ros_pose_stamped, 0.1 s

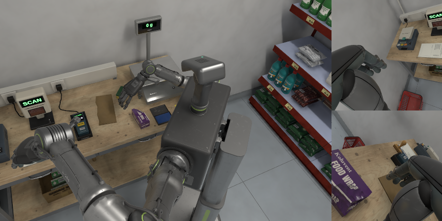R 503 -317 994, 17 4 -98, 37 92 11, 114, tips 18 -11 147, 25 121 149, 4 122 149, -15 123 145, -33 118 125. L 444 406 1455, 0 0 -100, -100 0 0, 114, tips 18 13 147, 25 -124 148, 5 -124 149, -15 -125 145, -33 -123 122. Camera -30 691 2230, 19 -63 -76, -94 -35 5
right_pose: {position: {x: 0.5032, y: -0.3171, z: 0.9939}, orientation: {x: 0.191, y: 0.978, z: 0.038, w: 0.080}}
right_gripper: {position: 0.1142}
right_thumb: {thumb_x: 0.0182, thumb_y: -0.0109, thumb_z: 0.1475}
right_index: {index_x: 0.0255, index_y: 0.1214, index_z: 0.1493}
right_middle: {middle_x: 0.0044, middle_y: 0.1223, middle_z: 0.1491}
right_ring: {ring_x: -0.0152, ring_y: 0.1233, ring_z: 0.1448}
right_little: {little_x: -0.0328, little_y: 0.1176, little_z: 0.1252}
left_pose: {position: {x: 0.4436, y: 0.4063, z: 1.4550}, orientation: {x: 0.707, y: -0.707, z: -0.001, w: 0.001}}
left_gripper: {position: 0.1142}
left_thumb: {thumb_x: 0.0179, thumb_y: 0.0126, thumb_z: 0.1470}
left_index: {index_x: 0.0251, index_y: -0.1241, index_z: 0.1484}
left_middle: {middle_x: 0.0048, middle_y: -0.1245, middle_z: 0.1491}
left_ring: {ring_x: -0.0149, ring_y: -0.1252, ring_z: 0.1447}
left_little: {little_x: -0.0334, little_y: -0.1229, little_z: 0.1224}

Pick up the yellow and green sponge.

right_pose: {position: {x: 0.5454, y: -0.3382, z: 0.9957}, orientation: {x: 0.107, y: 0.982, z: 0.024, w: 0.157}}
right_thumb: {thumb_x: 0.0182, thumb_y: -0.0109, thumb_z: 0.1479}
right_index: {index_x: 0.0255, index_y: 0.1230, index_z: 0.1494}
right_middle: {middle_x: 0.0045, middle_y: 0.1218, middle_z: 0.1491}
right_ring: {ring_x: -0.0152, ring_y: 0.1235, ring_z: 0.1447}
right_little: {little_x: -0.0337, little_y: 0.1214, little_z: 0.1227}
left_pose: {position: {x: 0.4435, y: 0.4065, z: 1.4550}, orientation: {x: 0.707, y: -0.707, z: 0.000, w: 0.000}}
